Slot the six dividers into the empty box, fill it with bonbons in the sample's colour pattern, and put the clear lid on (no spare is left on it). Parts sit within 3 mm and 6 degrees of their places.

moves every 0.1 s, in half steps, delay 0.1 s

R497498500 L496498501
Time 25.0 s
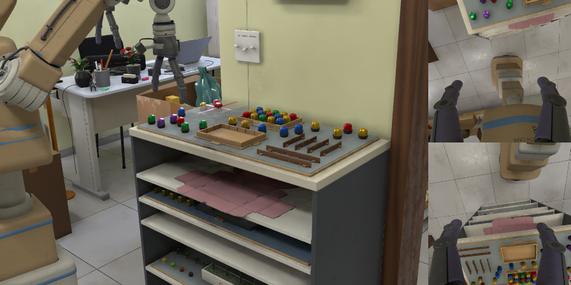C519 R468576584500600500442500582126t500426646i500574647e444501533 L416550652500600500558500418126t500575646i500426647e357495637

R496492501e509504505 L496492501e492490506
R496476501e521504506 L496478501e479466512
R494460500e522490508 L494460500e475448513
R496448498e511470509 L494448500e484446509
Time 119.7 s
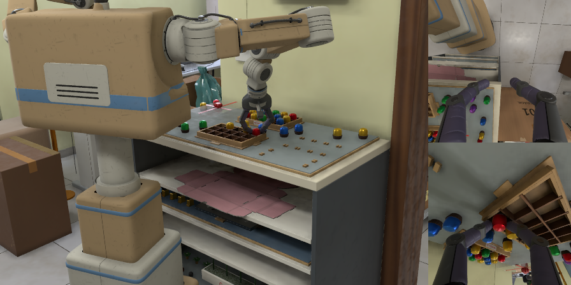C519 R530625646500591541400500498022t500480646i500519647e563537579 L400590681500600500422500563035t500526647i500475646e348504678

Rt500496500i500503500
Ri500503500
hold
hold
hold
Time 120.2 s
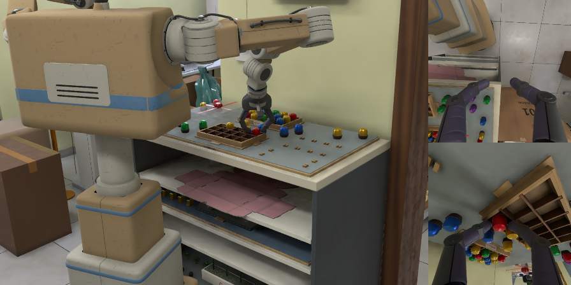C519 R530625645500591541400500498029t500477646i500522647e563537579 L400590681500600500422500563035t500526647i500475646e348504678

R499494498t500498500
R499480498
R499464498498500501500t500500501
R500464503496500501500i500501500
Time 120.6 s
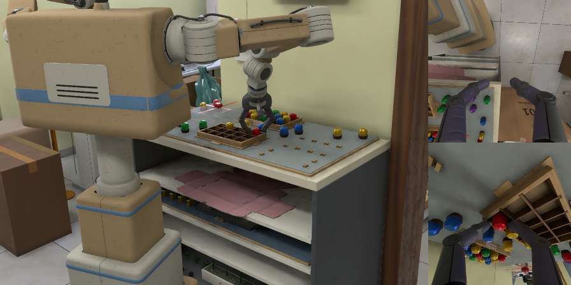C519 R531622646500591541400500498031t500475646i500523647e563535579 L400590681500600500422500563035t500526647i500475646e348504678

R502472512493500501500t500501500
R509484524483500499500
R514490532475500498500
R516494541469500500500
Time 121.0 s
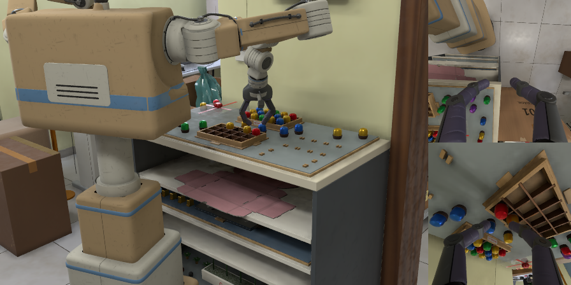C519 R532618649500595533400500498030t500476646i500523647e560531587 L400590681500600500422500563035t500526647i500475646e348504678

R516496544466500500500
R516496541467500499500
R515496537470500499500
R512496529477500498500
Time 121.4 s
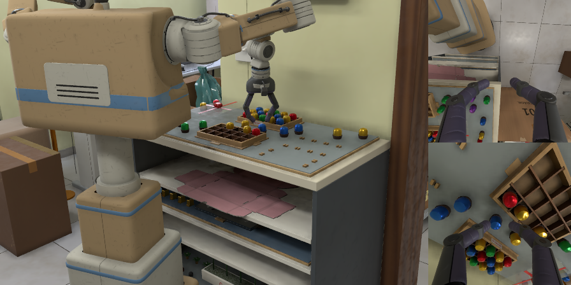C519 R536618657499599510400499498030t500476646i500523647e550528604 L400590681500600500422500563035t500526647i500475646e348504678

R508496522483500499500
hold
hold
R500498497
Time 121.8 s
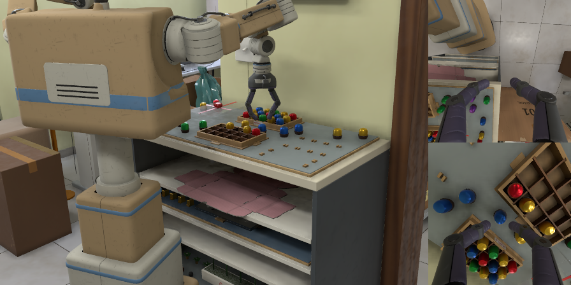C519 R537618661500600500400500498030t500476646i500523647e544528610 L399590681500600500422500563035t500526647i500475646e348504678

hold
hold
R497516497t500498500i500502500
R497532497
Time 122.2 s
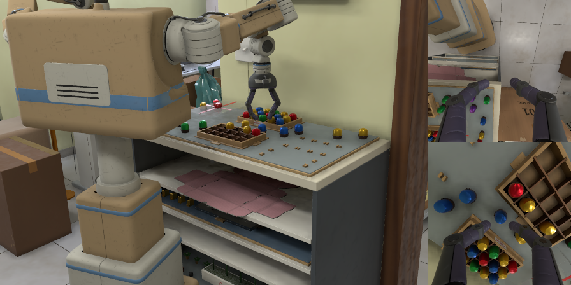C519 R537618661500600500400500498030t500476646i500523647e544529611 L400590681500600500422500563035t500526647i500475646e348504678

R497534497
R499526498
R497516497
hold
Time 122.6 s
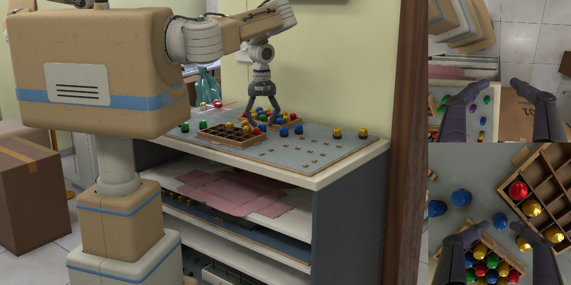C519 R537625661500600500400500498034t500474646i500525647e543533612 L400590681500600499422500563035t500526647i500475646e348504678

hold
R500496497
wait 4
R502498496
hold
